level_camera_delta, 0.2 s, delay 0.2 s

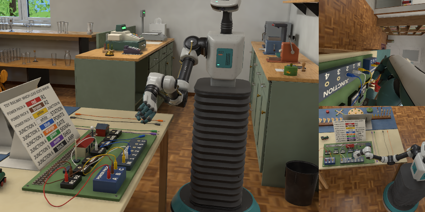R -79 497 1553, -64 71 -29, 44 3 -90, 11, tips 17 29 106, 17 66 107, 6 43 74, -10 40 66, -21 39 60. Base. Camera 1416, 1 26 96, 100 -2 0

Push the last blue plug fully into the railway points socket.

R489503543518497468501t500499500i500500500m500500500r500500500l500500500 B500500500
